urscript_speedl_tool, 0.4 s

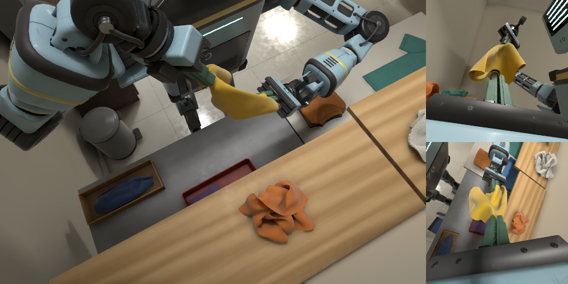R -35 392 281, 50 86 8, 81 -43 -40, 2. L 80 564 337, -65 -63 -43, -55 -1 83, 3. Base. Camera 1045, -5 93 37, 100 6 0

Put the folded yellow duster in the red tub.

speedl(in_tool([-0.073, -0.080, 0.005, -0.01, 0.33, 0.26]), a=5) # right
rq_move(248) # right
speedl(in_tool([0.008, 0.005, 0.014, 0.08, -0.54, 0.03]), a=5) # left
rq_move(247) # left
set_base([0.000, 0.000, 0.000])
